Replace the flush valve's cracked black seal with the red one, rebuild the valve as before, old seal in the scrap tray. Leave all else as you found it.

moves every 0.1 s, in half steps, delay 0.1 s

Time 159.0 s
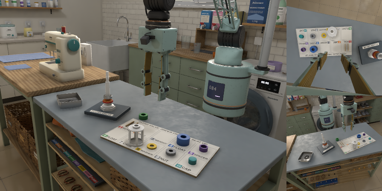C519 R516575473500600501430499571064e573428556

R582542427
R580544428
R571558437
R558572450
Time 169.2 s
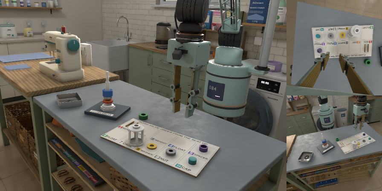C519 R541583454499600501430499571045e584434544

R575548436
R565566446
R544574461
R523566480
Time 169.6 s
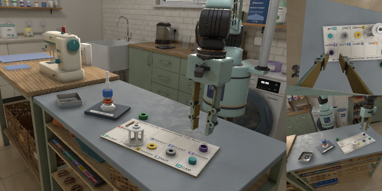C519 R556594441499600501430499571045e592442533

R507542493
R500518500
R498504501
hold
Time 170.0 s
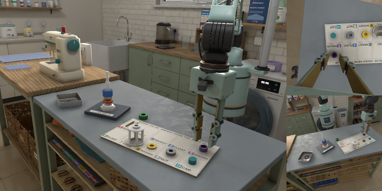C519 R558602440500600500430500571045e592448529

hold
R501518502
R501534502
R500538500
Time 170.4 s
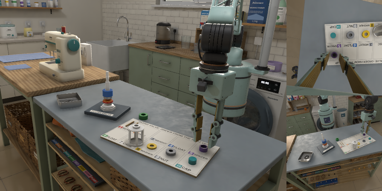C519 R558603440500600500430500571045e592448529

R499524498
R500510500
hold
hold
